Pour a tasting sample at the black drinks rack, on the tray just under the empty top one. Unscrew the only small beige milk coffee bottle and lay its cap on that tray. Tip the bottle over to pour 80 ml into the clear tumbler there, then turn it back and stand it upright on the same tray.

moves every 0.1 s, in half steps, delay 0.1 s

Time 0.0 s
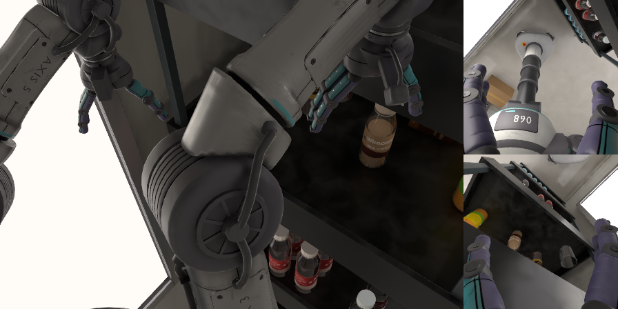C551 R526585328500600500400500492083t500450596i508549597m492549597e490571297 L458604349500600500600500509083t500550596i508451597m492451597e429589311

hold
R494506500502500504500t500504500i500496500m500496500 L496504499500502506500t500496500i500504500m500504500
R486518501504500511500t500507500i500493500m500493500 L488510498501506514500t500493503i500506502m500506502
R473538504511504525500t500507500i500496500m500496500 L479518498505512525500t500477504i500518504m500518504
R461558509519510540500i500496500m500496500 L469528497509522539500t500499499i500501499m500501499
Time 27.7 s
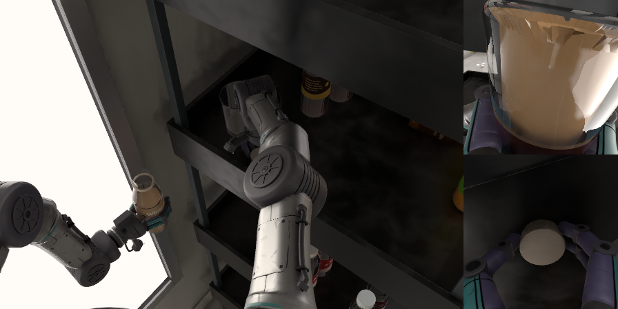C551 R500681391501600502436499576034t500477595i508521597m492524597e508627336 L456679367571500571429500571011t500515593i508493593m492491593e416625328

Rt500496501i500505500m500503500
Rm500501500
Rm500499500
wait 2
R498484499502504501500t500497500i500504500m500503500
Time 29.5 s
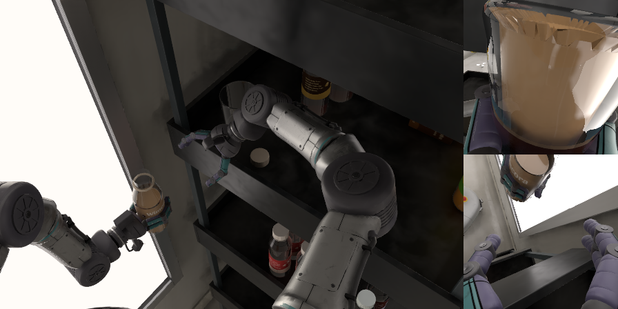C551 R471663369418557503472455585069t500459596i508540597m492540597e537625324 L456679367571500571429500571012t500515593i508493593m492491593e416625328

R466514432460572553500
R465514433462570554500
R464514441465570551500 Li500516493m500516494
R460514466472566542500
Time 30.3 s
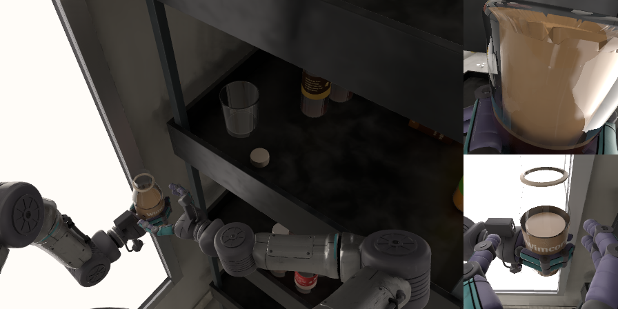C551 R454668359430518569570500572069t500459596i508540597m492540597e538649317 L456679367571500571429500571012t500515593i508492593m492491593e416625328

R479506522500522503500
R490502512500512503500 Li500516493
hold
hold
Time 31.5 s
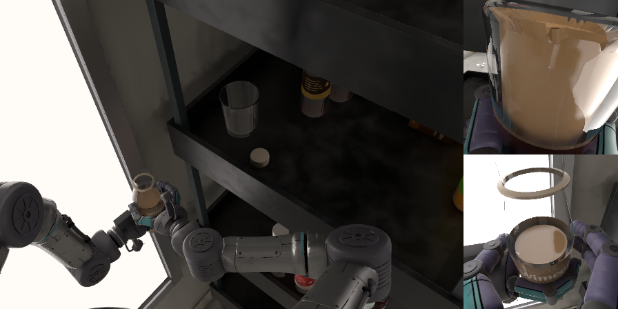C551 R452669362437520575577502564047t500469596i508528597m492528597e533651320 L456679367571500571429500571012t500515593i508492594m492491593e416625328

Rt500520496i500483497m500483497
R498500499t500536486i500473491m500473491
Rt500538483i500470489m500470489 Li500516493
Rt500539482i500465486m500465486
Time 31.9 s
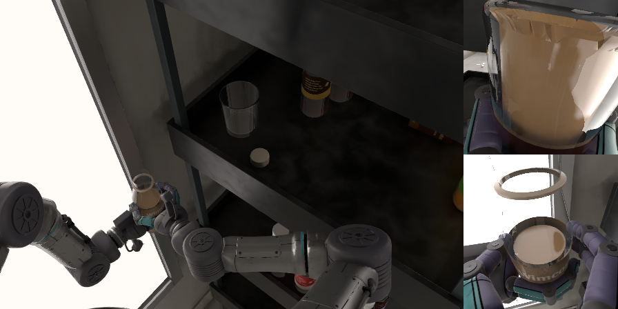C551 R451669362437519575577502564044t500471596i508526597m492527597e533651320 L456679367571500571429500571012t500515593i508493593m492491593e416625328

Rt500540479m500465485
Ri500465485
Li500515495
Lt500473481i500512496m500512496
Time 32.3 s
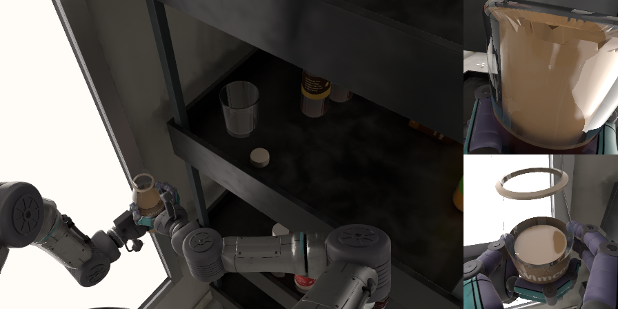C551 R451669362437520575577502564043t500472596i508526597m492527597e533651320 L456679367571500571429500571011t500515593i508493593m492491593e416625328

Lt500480490i500504502m500504502
Lt500499503i500477507m500477507
Lt500528504i500449497m500450497
Lt500554487i500445486m500446486
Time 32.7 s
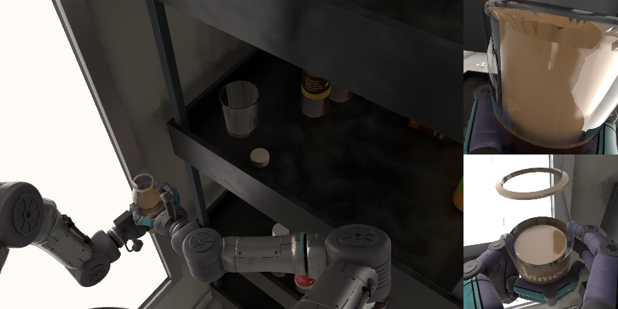C551 R451669362437520575577502564043t500472596i508526597m492527597e533651320 L456679367571500571429500571029t500518595i508478599m492476599e416625328

Lt500547486i500458480m500461481
Lt500532482m500480485
Lm500492492
Lt500506494
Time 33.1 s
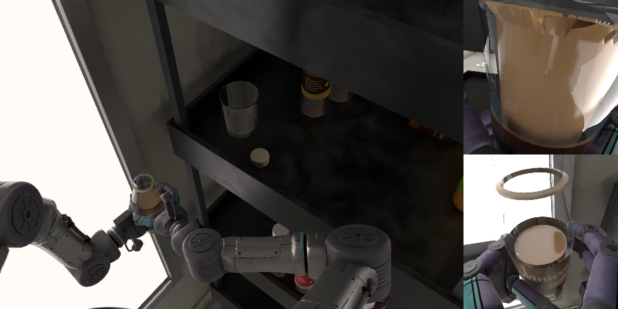C551 R451669362437520575577502564043t500472596i508526597m492527597e533652320 L456679367571500571429500571083t500569583i508430583m492431584e416624328

R500496500
R502484501 Li500498498
R503470503
R508448506
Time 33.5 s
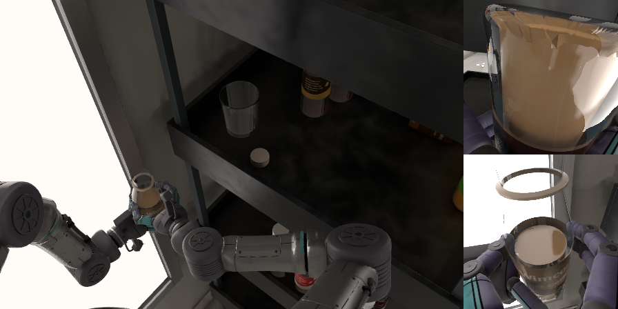C551 R452666362437520575577502564043t500472596i508526597m492527597e533649321 L456679367571500571429500571083t500573579i508428581m492428580e416624328

R512426510500502500500
R521420518498510499500
R534424528498522499500
R546430539498532496500
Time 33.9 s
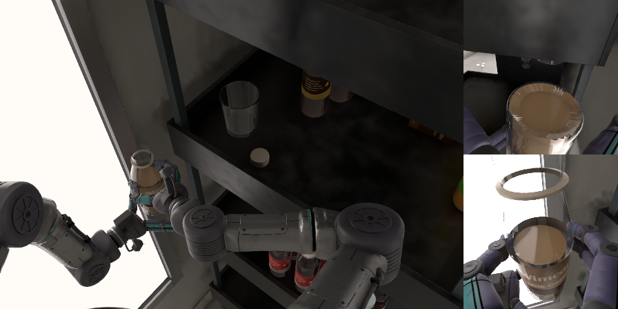C551 R456652366441521578580502559043t500472596i508526597m492527597e536638323 L456679367571500571429500571083t500573578i508427580m492428580e416624328

R553438545498540496500e503464505
R558446546497542495500e495472506
R559456548496542492500
R561468549498542487500
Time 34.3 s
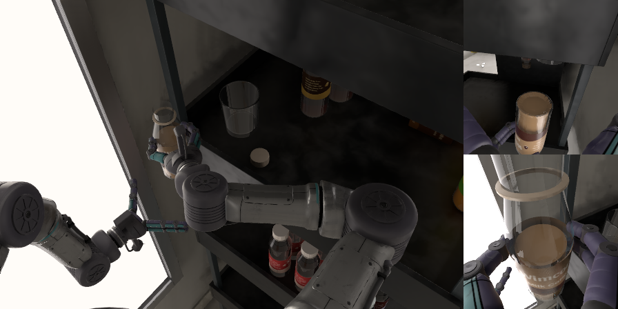C551 R468639376468524592594500533043t500472596i508526597m492527597e536631324 L456679367571500571429500571083t500573578i508427580m492428580e416624328

R561478549496542483500
R562490547496538481500
R562502545494536476500
R560510543495536472500
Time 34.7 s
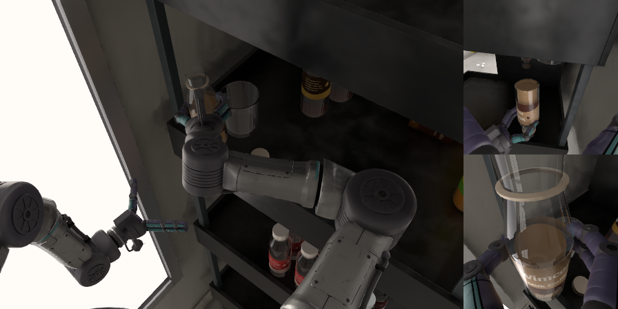C551 R483636387500529596599487504043t500472596i508526597m492527597e534626326 L456679367571500571429500571083t500573578i508427580m492428580e416624328

R559516542495534472500
R559518542493532471500
R559518542493530471500
R554520538493526468500e478506513
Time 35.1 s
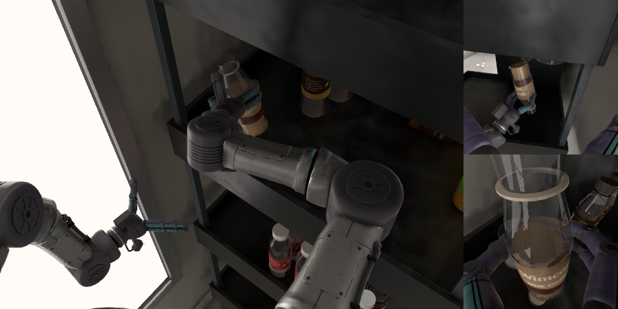C551 R498640398534530589590462478043t500472596i508526597m492527597e530625329 L456679367571500571429500571083t500573578i508427580m492428580e416624328

R548522536488522464500e476510513
R538522529485516461500
R529524522483508462500
R518522516480500462500
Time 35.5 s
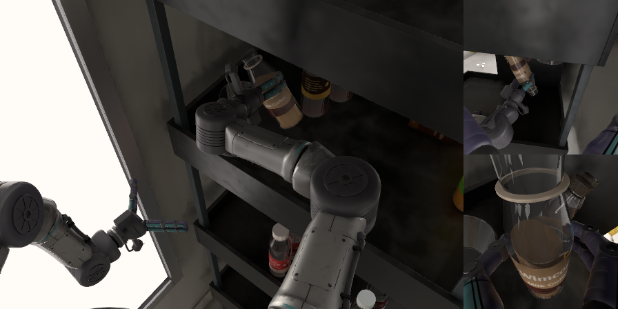C551 R507645404552526581574439472043t500472596i508526597m492526597e524627331 L456679367571500571429500571083t500573578i508427580m492428580e416624328

R511520509479496463500
R505514504484494473500
R500508503489494483500
R500502500494498492500
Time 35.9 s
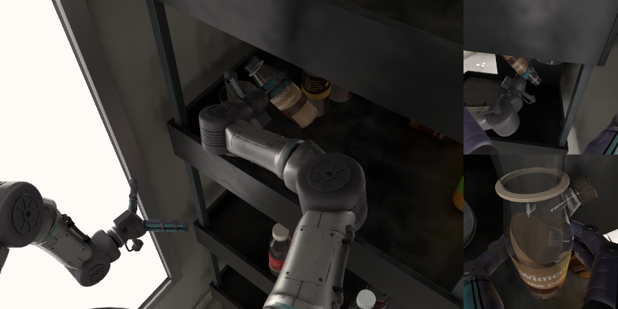C551 R509649406555525580558420485043t500472596i508526597m492526597e522627332 L456679367571500571429500571083t500573578i508427580m492428580e416624328

R501500498497500497500
hold
hold
R503504500494498495500
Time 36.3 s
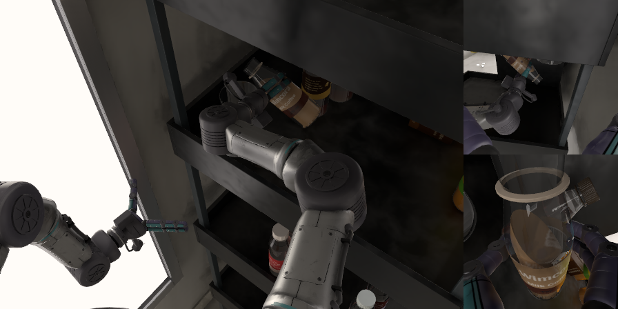C551 R509649406556525579557419486043t500472596i508526597m492526597e522627332 L456679367571500571429500571083t500573578i508427580m492428580e416624328

R504510501486494488500
R503514503481492482500
R500516503481492476500
R499514504482492475500
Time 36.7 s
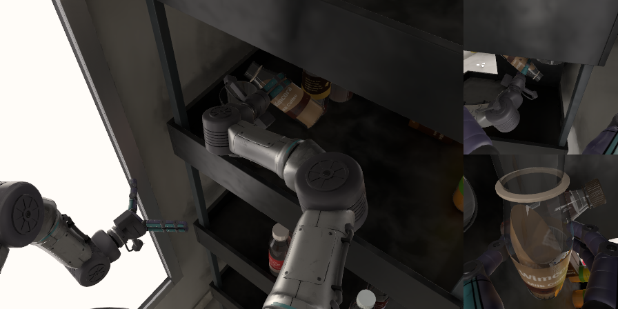C551 R510652407555528579548412497043t500472596i508526597m492526597e522627332 L456679367571500571429500571083t500573578i508427580m492428580e416624328

R500510503482492475500
R500506503484492476500
R502502501486492480500
R502496501487492481500
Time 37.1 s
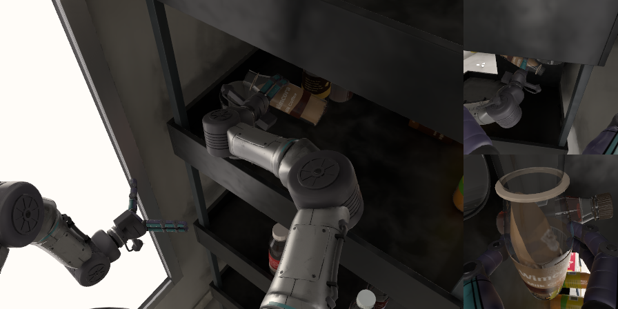C551 R510654408555528579531406511043t500472596i508526597m492526597e520626333 L456679367571500571429500571083t500573578i508427580m492428580e416624328

R500492503487494481500
R500492503490496484500
R499492502490496487500
R499492502492496491500
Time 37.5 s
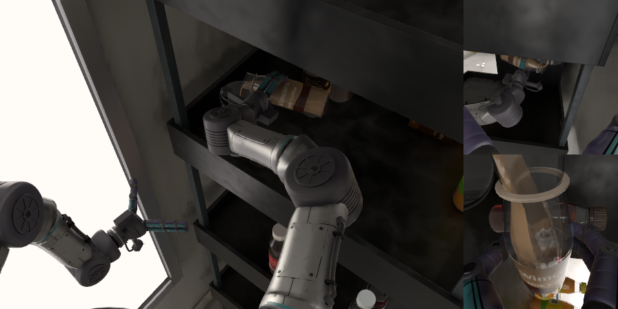C551 R510653409555528579517404522043t500472596i508526597m492526597e520624333 L456679367571500571429500571083t500573578i508427580m492428580e416624328

R500494500495496493500
R500496500497498495500
hold
hold
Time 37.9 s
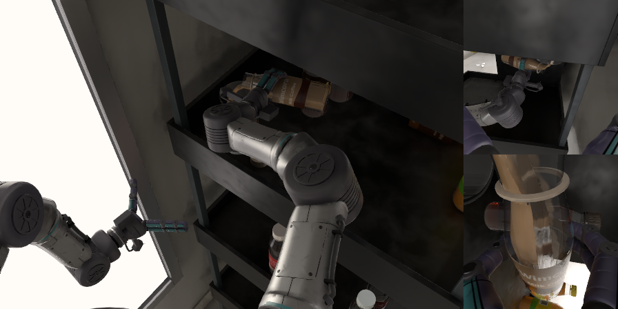C551 R510652409555528579513404525043t500472596i508526597m492526597e519624333 L456679367571500571429500571083t500573578i508427580m492428580e416624328

hold
hold
hold
hold
